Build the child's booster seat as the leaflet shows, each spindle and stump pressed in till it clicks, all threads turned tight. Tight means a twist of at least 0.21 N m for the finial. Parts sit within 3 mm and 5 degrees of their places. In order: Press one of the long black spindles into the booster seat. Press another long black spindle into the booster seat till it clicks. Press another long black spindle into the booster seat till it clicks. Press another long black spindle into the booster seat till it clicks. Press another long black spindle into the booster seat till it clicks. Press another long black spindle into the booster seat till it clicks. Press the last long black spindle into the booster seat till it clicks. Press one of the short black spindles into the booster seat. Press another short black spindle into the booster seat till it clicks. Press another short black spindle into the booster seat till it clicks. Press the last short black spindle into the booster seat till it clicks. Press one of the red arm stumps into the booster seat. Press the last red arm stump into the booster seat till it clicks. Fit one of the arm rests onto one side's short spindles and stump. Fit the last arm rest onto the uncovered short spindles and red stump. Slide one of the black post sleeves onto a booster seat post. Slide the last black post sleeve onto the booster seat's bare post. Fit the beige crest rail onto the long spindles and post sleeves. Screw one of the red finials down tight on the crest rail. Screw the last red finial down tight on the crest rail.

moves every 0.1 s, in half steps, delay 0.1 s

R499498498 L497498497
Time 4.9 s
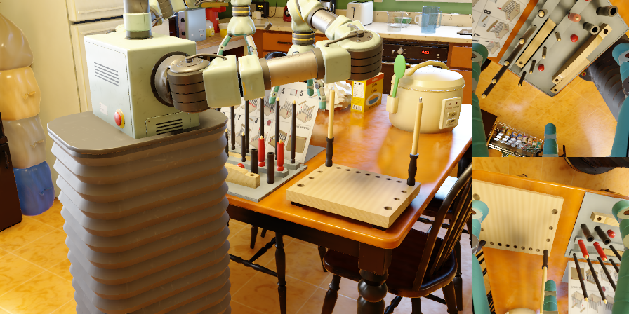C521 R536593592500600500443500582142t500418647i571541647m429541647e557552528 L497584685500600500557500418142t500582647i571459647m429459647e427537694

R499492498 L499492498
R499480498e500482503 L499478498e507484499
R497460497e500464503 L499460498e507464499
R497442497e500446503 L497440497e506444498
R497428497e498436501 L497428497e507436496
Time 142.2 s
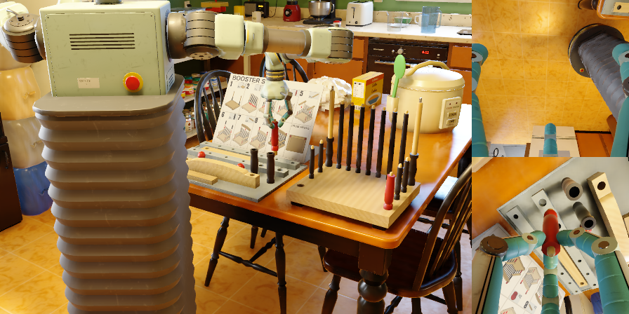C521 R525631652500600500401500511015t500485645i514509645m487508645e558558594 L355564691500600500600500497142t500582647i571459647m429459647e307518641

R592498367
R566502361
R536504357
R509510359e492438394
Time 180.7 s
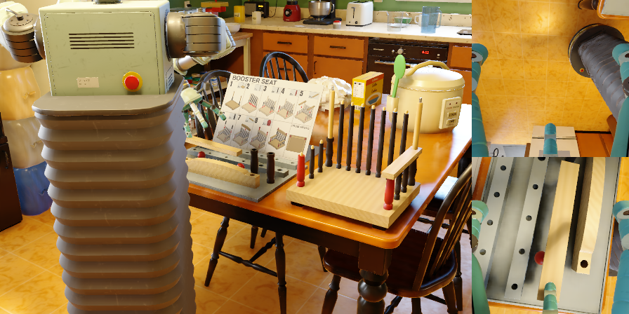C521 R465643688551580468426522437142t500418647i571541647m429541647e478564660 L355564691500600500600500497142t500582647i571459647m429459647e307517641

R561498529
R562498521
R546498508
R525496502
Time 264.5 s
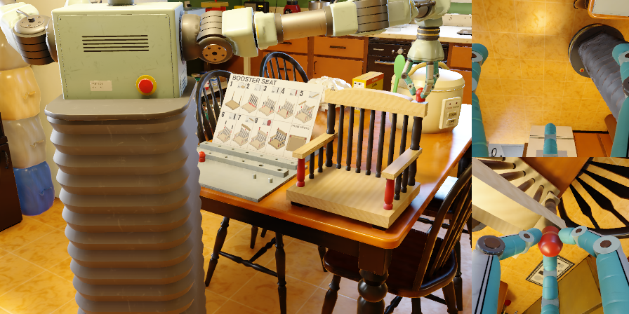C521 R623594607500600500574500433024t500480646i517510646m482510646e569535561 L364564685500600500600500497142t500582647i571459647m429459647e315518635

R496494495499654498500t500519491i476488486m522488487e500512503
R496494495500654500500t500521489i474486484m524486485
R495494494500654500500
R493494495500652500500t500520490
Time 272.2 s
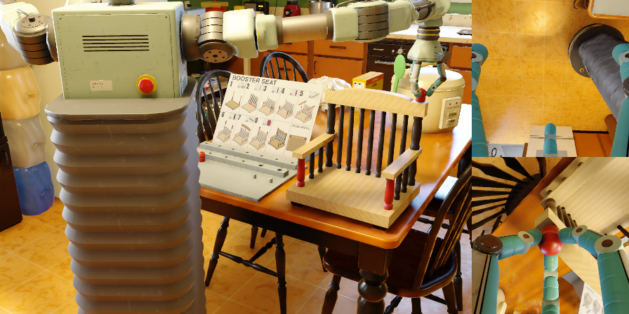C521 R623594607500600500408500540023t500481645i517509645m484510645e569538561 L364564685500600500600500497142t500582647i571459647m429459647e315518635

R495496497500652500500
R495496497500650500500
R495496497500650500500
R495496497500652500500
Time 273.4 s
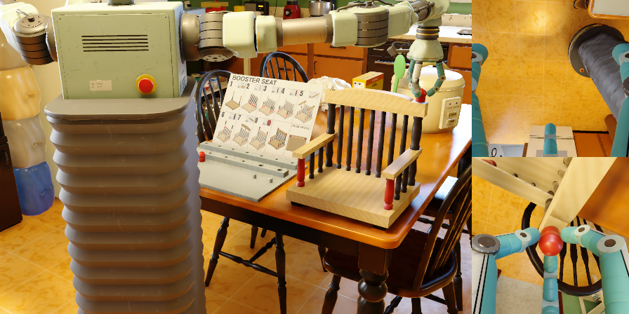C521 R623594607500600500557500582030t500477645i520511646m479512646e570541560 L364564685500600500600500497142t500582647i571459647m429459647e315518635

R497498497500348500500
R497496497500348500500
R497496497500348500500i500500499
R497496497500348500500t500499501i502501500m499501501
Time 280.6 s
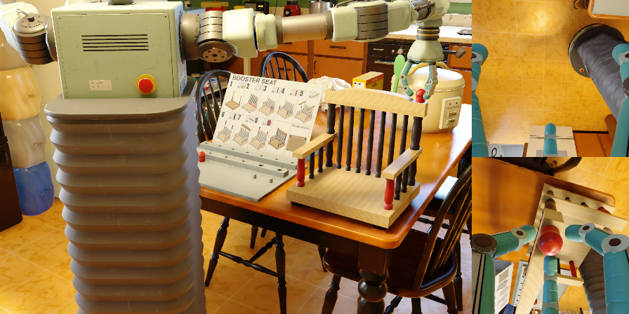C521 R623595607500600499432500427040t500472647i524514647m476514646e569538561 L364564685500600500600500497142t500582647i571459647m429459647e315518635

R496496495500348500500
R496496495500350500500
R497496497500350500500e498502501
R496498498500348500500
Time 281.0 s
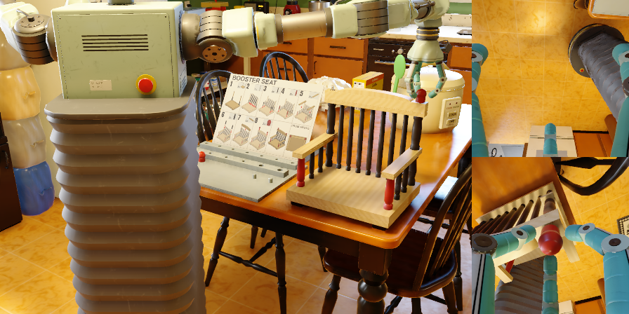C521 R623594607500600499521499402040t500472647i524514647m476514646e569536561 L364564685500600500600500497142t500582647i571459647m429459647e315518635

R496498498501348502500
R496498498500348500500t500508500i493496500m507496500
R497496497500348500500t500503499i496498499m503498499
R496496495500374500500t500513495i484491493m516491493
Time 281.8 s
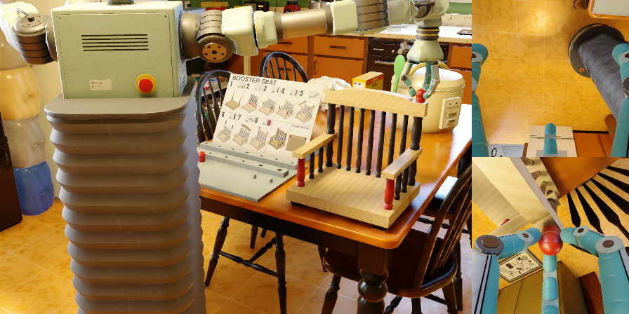C521 R623594607500600500599500486026t500479646i518511646m481510646e569534561 L364564685500600500600500497142t500582647i571459647m429459647e315518635

Rt500523487i470482478m530484479
Rt500521488i472483480m528486481
Rt500521488i472482479m528486481
R496498498t500522488i471482479m528485480
R496500498i470482478m529485480
Rt500522487i470482477m530485479
Rt500524486i469481475m532484477
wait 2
R497500497501544502500
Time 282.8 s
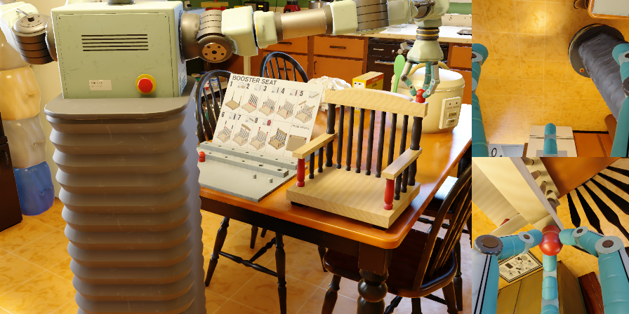C521 R623594607500600500599499485022t500481644i517510645m483509645e569534561 L364564685500600500600500497142t500582647i571459647m429459647e315518635

R497500497501588502500
R496500498500626500500e501516504
R497500500500640500500
R496500498500642500500
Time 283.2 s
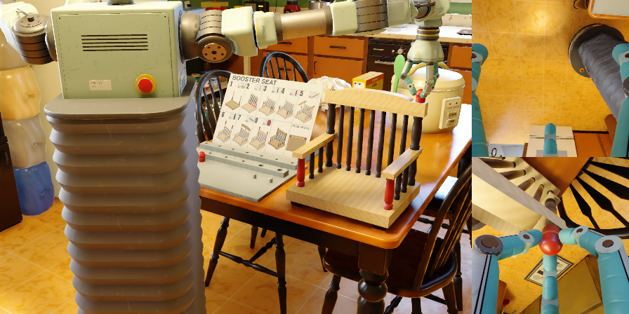C521 R623594607500600500576500435022t500481644i517510645m484509644e569536561 L364564685500600500600500497142t500582647i571459647m429459647e316518635

R497500497502644499500
R497500497500642500500
R497500497500644500500
R497500497500642500500
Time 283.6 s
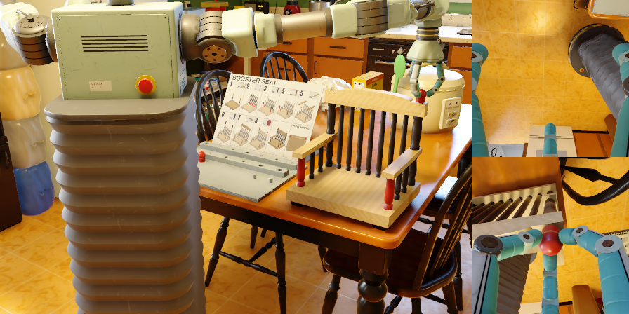C521 R623594607500600500515500401022t500481644i517510645m484509644e569536561 L364564685500600500600500497142t500582647i571459647m429459647e316518635

R497500497500644500500e502514506
R497500497500642500500
R497500497500642500500
R497500497500634500500
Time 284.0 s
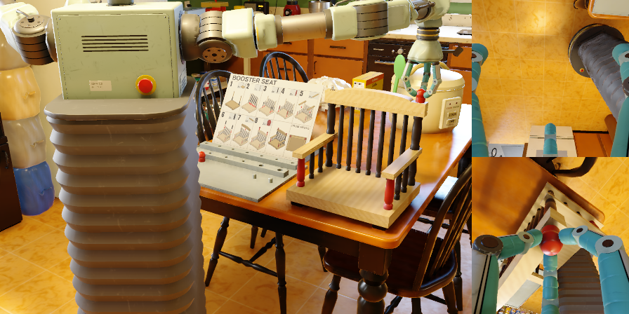C521 R623595607500600500439500421022t500481644i517510645m484509644e569538561 L364564685500600500600500497142t500582647i571459647m429459647e316518635

R497500497500624500500
R497500497500616500500
R497500497500614500500
R496500495500612500500
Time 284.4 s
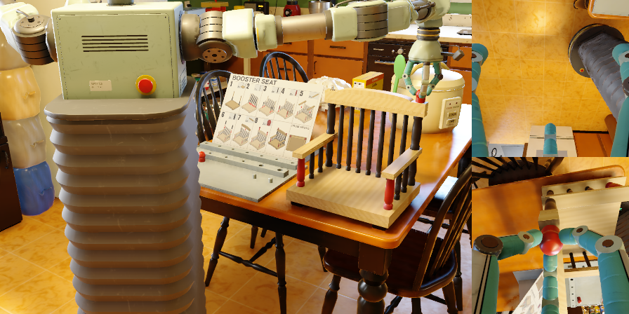C521 R623595607500600500401500487022t500481644i517510645m484509644e569538561 L364564685500600500600500497142t500582647i571459647m429459647e315518635

R495500497500612500500e503510503
R495500497500612500500
R495500497500612500500
R495500497500612500500i467482475m531485477
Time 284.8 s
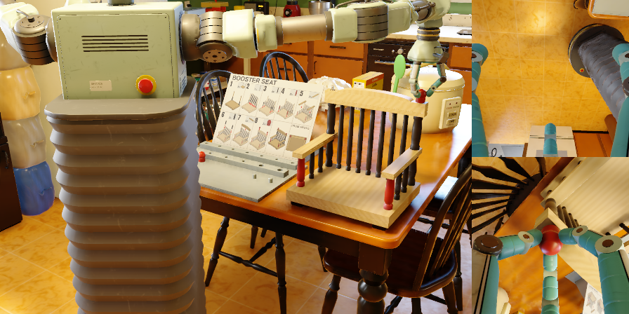C521 R624595607500600500412500548022t500481644i517509645m484509644e569539561 L364564685500600500600500497142t500582647i571459647m429459647e315518635

R495500497500612500500
R496500498500614500500
R496500498500614500500
R496500498500612500500
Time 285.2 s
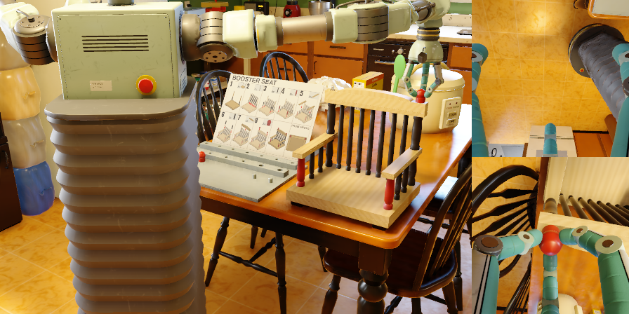C521 R624595607500600500451500587022t500481644i517510645m484509644e569539561 L364564685500600500600500497142t500582647i571459647m429459647e315518635

R496500498500612500500
R496500498501612502500
R496500498501612502500
R496500498500612500500e502512506
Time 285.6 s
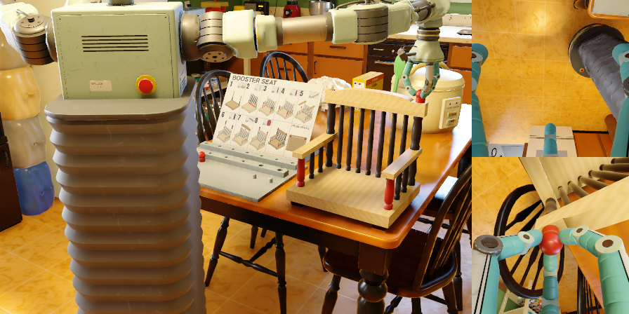C521 R624595607500600500512500599022t500481644i517510645m484509644e570540561 L364564685500600500600500497142t500582647i571459647m429459647e315518635

R496500498500612500500t500518490i474486483m525488484
R496498498500612500500t500506498i490495496m509495496
R496500498500600500500t500499500i500501500m499500500
R494500500500530500500t500498500i501501500m498500500
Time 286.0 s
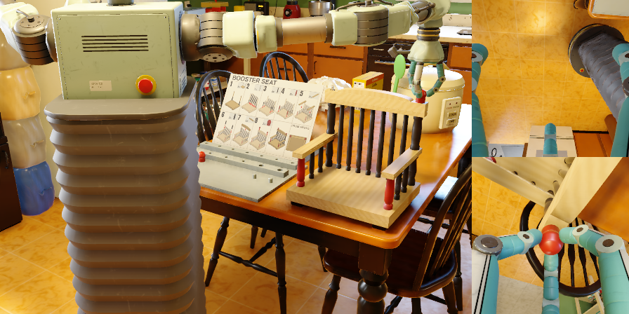C521 R624595606500600500568500573024t500480645i519509645m484511645e570541561 L364564685500600500600500497142t500582647i571459647m429459647e316518635

R496500498500454500500t500497500i501503500m497500500
R497500497500416500500
R497498497500420500500t500498500
R497496497500438500500
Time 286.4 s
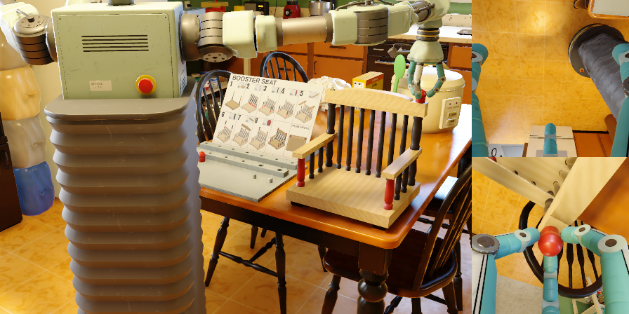C521 R623595607500600500551500586030t500477645i520512645m480512645e570540561 L364564685500600500600500497142t500582647i571459647m429459647e316518635

R496496498500446500500t500500499
R496496498500450500500t500501500
R496496498500446500500
R497498497500418500500
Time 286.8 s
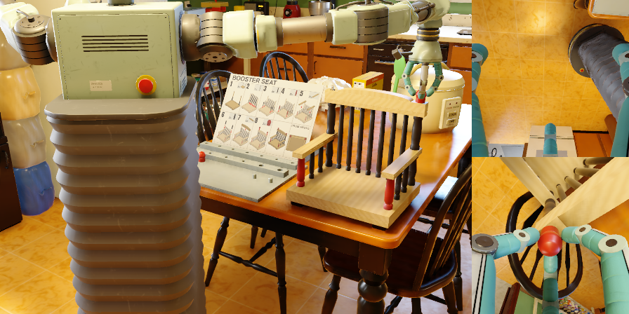C521 R623595607500600500526500596030t500477645i520512645m480512645e570540561 L364564685500600500600500497142t500582647i571459647m429459647e315518635

R497498497500388500500e501504507
R497498497500362500500
R496496498500352500500
R496496498500348500500
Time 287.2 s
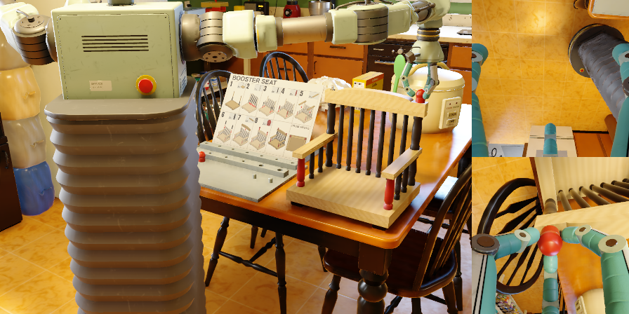C521 R623595607499600500456500590030t500477645i520512645m480512645e570540561 L364564685500600500600500497142t500582647i571459647m429459647e315518635

R497496497500348500500
R497498497500348500500e500506503
R496498495500348500500
R496496498500348500500t500499500i501500500m499500500
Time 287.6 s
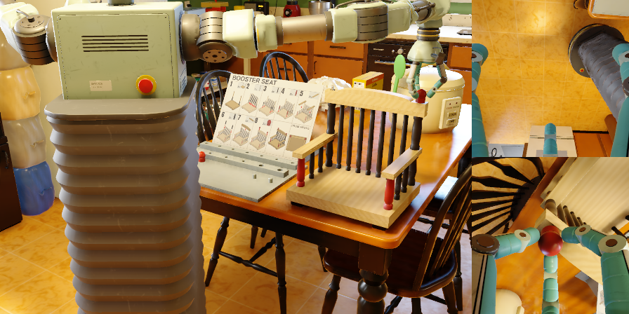C521 R623595607500600499406500535030t500477645i520512645m480512645e570539561 L364564685500600500600500497142t500582647i571459647m429459647e315518635

R496496498500348500500
R497496497500348500500
R497498497500348500500t500498501i502501501m498501501
R496498495500348500500t500497501i503502501m497502501
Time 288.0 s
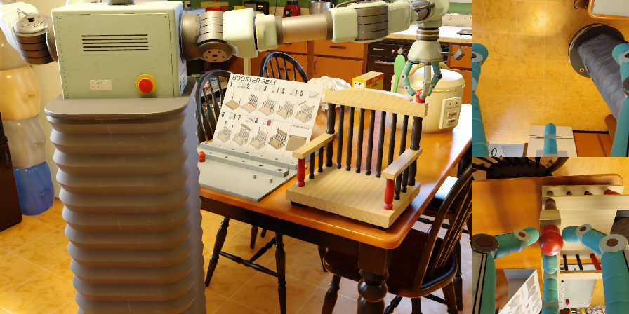C521 R623595607500600499418500442032t500476645i521512646m479512645e569538561 L364564685500600500600500497142t500582647i571459647m429459647e315518635

R495496497500350500500t500497501m497502501
R496496495500350500500
R497496497500350500500t500498500e500502503
R497498497501348502500
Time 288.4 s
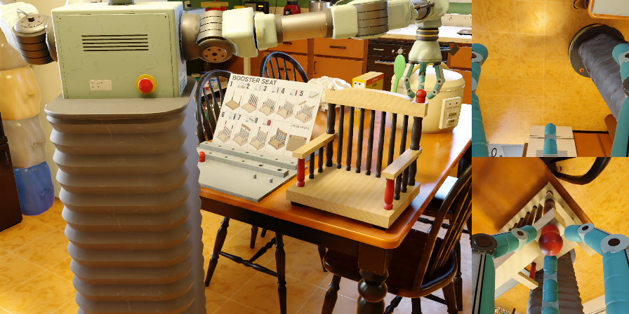C521 R623595607500600499490499400038t500473646i523513646m477513646e569537561 L364564685500600500600500497142t500582647i571459647m429459647e315518635

R497498497501348502500t500499500
R497498497500348500500
R497496497500348500500t500503500i497498500m503498500
R495496497500348500500t500510500i492495500m508495500
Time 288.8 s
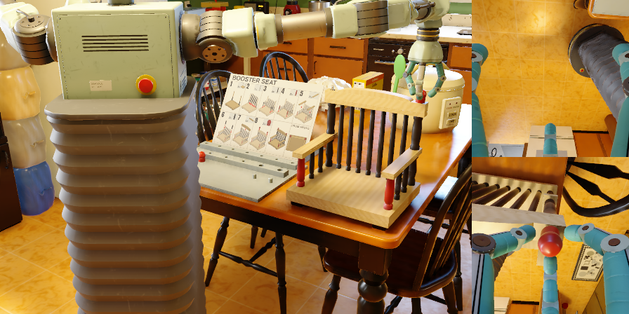C521 R624595607500600500561500421039t500472646i524513646m477514646e569536561 L364564685500600500600500497142t500582647i571459647m429459647e315518635

R495496497500356500500t500506499i491495497m508495497
R496496495500396500500t500501500i498499500m501499500e500502503
Rt500504499i494497498m506498498
R496496498500480500500t500516493i481487489m520491490
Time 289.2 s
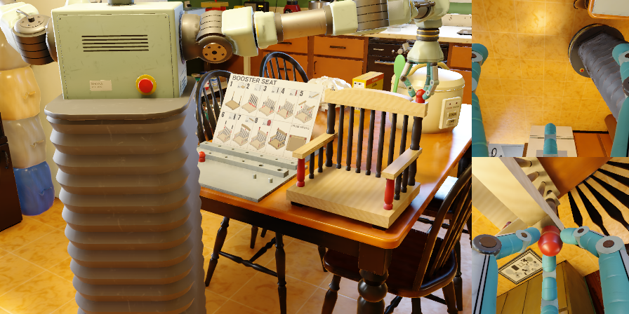C521 R623595607500600500599500483028t500478646i518512646m480510646e569535561 L364564685500600500600500497142t500582647i571459647m429459647e315518635

Rt500526486i469481477m532483478
Rt500528483i466479472m535481473
Ri467479474
R495494497502520499500t500527484i468479474
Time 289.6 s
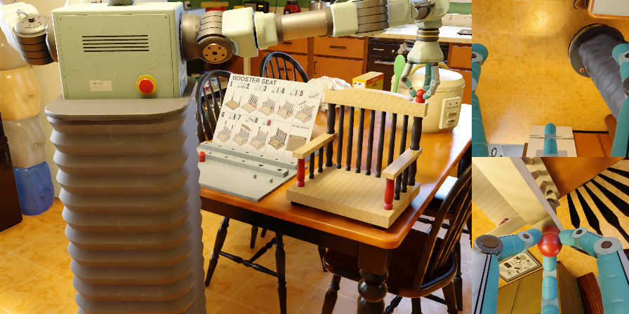C521 R624595607500600500599500487023t500480645i515511645m482509645e569535561 L364564685500600500600500497142t500582647i571459647m429459647e315518635

R495494497502554499500
R495494497502586499500
R496494498501604502500
R496494498500598500500m532479474
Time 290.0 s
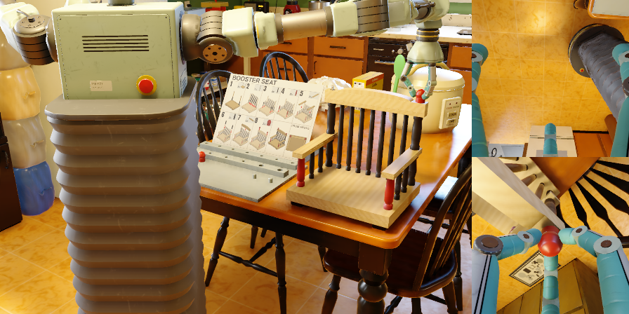C521 R623595607501600500591499458023t500480645i517509646m484510645e569535561 L364564685500600500600500497142t500582647i571459647m429459647e315518635

R496494498500578500500i465482473
R496498498500494500500
hold
Rm530478474
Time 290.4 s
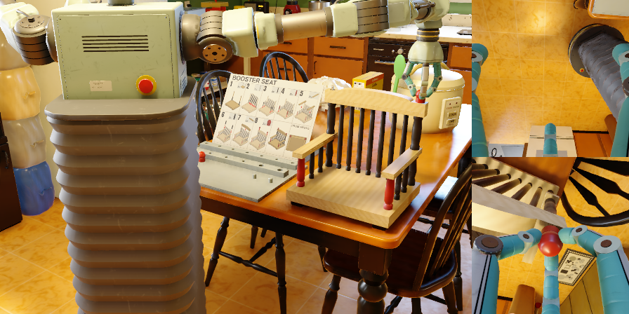C521 R623595607500600500575500434023t500480645i517510646m484510645e569536561 L364564685500600500600500497142t500582647i571459647m429459647e315518635

R495496497
R495496497
Ri468480474m533480474
R495494497500510500500
R495492497502524499500
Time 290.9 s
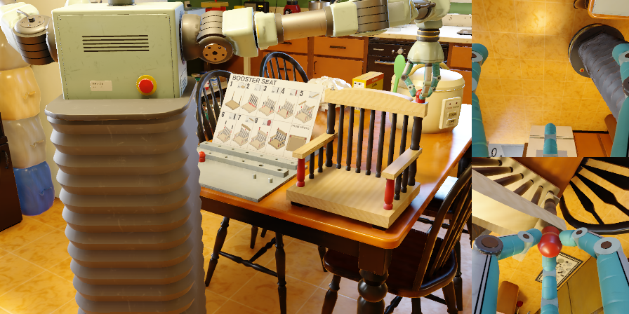C521 R624595607500600500581500441023t500480645i515511645m482509645e569535561 L364564685500600500600500497142t500582647i571459647m429459647e315518635

R493492498502536499500
R493492498502540499500
R493492498500542500500
R496492498500542500500
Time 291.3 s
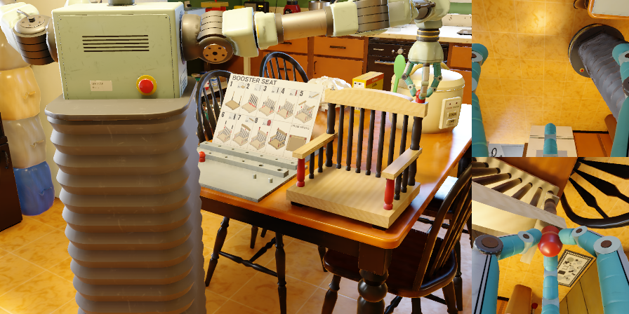C521 R623595607500600500571500429023t500480645i517510645m484510645e569535561 L364564685500600500600500497142t500582647i571459647m429459647e315518635

R496492498500536500500
R496492498502528499500i465483473m530477474
R496492498502520499500
R496492498502518499500
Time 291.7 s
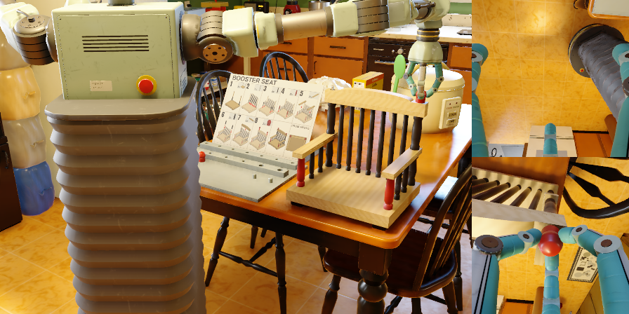C521 R623595606500600500555500417023t500480645i518509646m485511645e569535561 L364564685500600500600500497142t500582647i571459647m429459647e315518635

R496492498500516500500i464484473m529476474
R496492498500516500500
R496492498500516500500
R495496497500500500500m529475474
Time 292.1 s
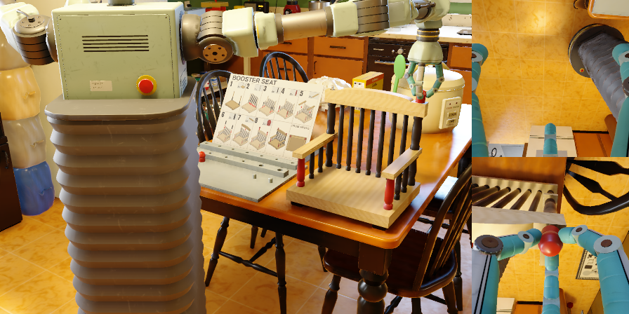C521 R623595606500600500548500412023t500481645i518509646m485511645e569535561 L364564685500600500600500497142t500582647i571459647m429459647e315518635

hold
hold
Ri463485473m528475474
hold
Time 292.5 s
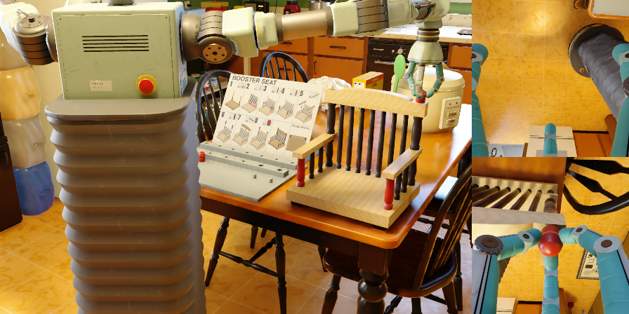C521 R623595606500600500548500412023t500480645i517509646m485510645e569535561 L364564685500600500600500497142t500582647i571459647m429459647e315518635

Rt500524487i467484477m529479477
R496494498t500512495i483493492m513489492
R496490501t500499500i500500501m500500501
R496490501t500498500i501501500m499500500
R497490500t500497499i502501499m498501499
R496476498t500496500i502501499m498500499
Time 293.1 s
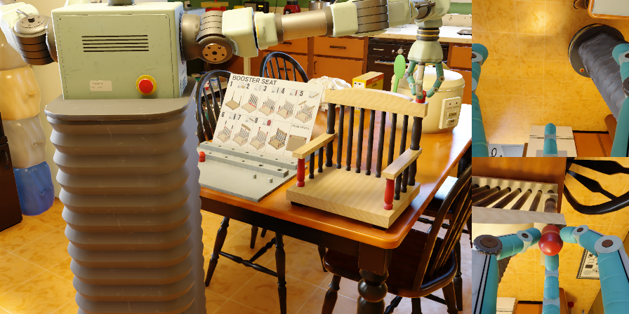C521 R623594607500600500548500412028t500479645i520511647m482513647e569535562 L364564685500600500600500497142t500582647i571459647m429459647e315518635

R495456497t500494501i506503500m494502500
R486430502t500495501m493502500
R471414509t500496501m494502501
R437422527i502502500
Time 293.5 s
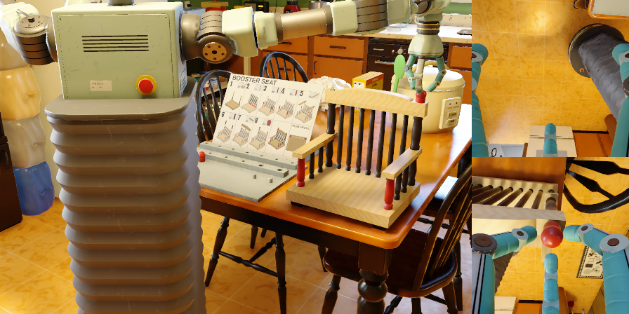C521 R623587607500600500548500412040t500473646i525514646m476514646e569532562 L364564685500600500600500497142t500582647i571459647m429459647e315518635

R400446545t500500501i499500500m500500501e493478470
R368480561500502500500t500503500i495498499m504498499
R354508568t500501500i499500500m501499500
R351528571t500504498i495497498m506497498
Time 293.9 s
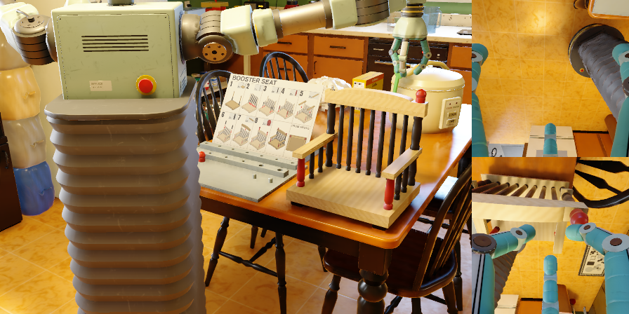C521 R610579614500600500548500412040t500472647i524514646m476514647e568529558 L364564685500600500600500497142t500582647i571459647m429459647e315518635

R351540571501502502500t500512496i487492494m514492494
R351546571t500501500i499499500m501499500
R352548570501502502500t500497502i504502502m496502502
R351548571
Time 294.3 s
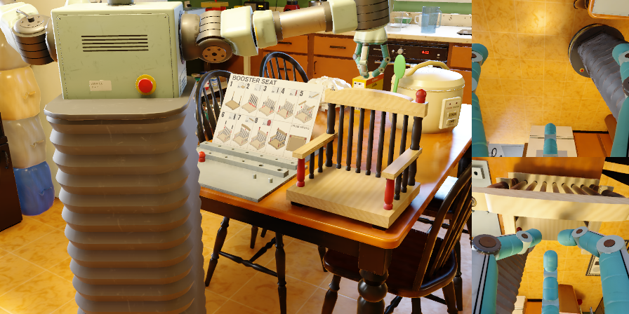C521 R583586628500600499547499412025t500478645i517510644m483510644e569534560 L364564685500600500600500497142t500582647i571459647m429459647e316518635

R353550571501502502500
R353550571
R353550571
R353548571501502502500e480608619
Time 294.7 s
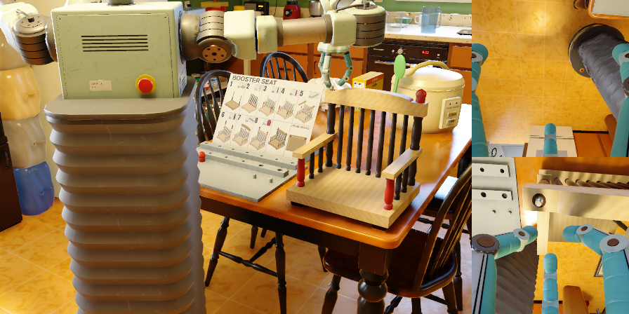C521 R559595640500600500546500411035t500475647i522513646m478513646e569549573 L364564685500600500600500497142t500582647i571459647m429459647e316518635

R353548571e468596626
R353548571500502500500e461570627
R352548570e454554628
R353548571502502499500e447540626
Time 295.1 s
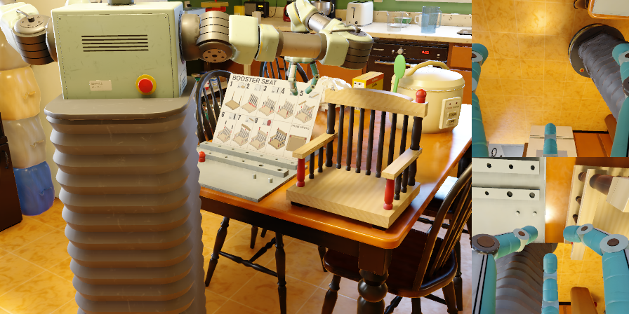C521 R538602650500600500545500411035t500475647i522513646m478513646e566560588 L364564685500600500600500497142t500582647i571459647m429459647e316518635

R353548571e438532625
R353548571e428526626
R353548571501502502500e418524624
R353548571e409522621
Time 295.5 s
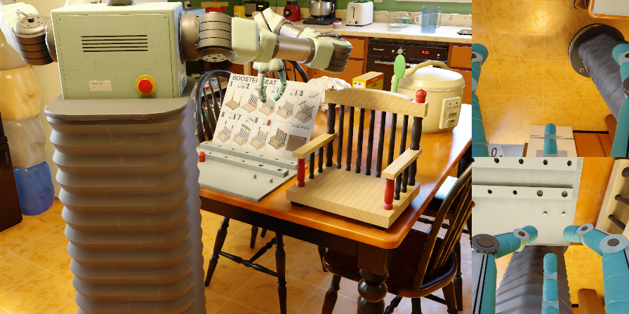C521 R511612664500600500544500410035t500475647i522513646m478513646e553567613 L364564685500600500600500497142t500582647i571459647m429459647e315518635

R355548570e399526613
R356552569e393524606
R359558569502502499500e387522598
R365572567e383524588
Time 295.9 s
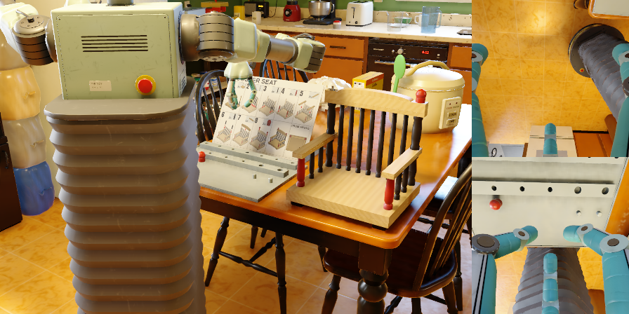C521 R490619675500600499543499410035t500475647i522513646m478513646e541570627 L364564685500600500600500497142t500582647i571459647m429459647e315518635

R373584563e380532575
R385602555501502502500e386542557
R399618548
R423634536501502502500
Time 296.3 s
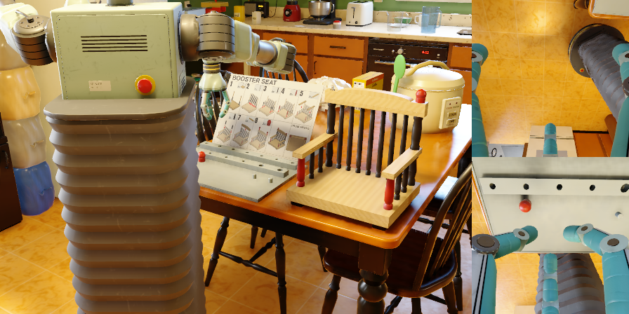C521 R469633686501600499542499409035t500475647i522513646m478513646e522574640 L363564685500600500600500497142t500582647i571459647m429459647e315518635

R447640524e416566508
R472624513503502500500e438556498
R488598505
R499562498
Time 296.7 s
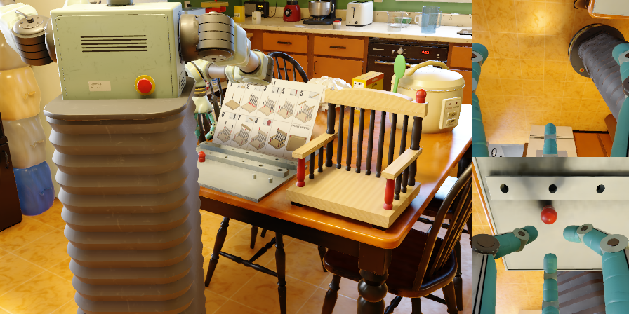C521 R457657692501600499541499409035t500475647i522513646m478513646e506586643 L363564685500600500600500497142t500582647i571459647m429459647e315518635

R502532496
hold
hold
hold
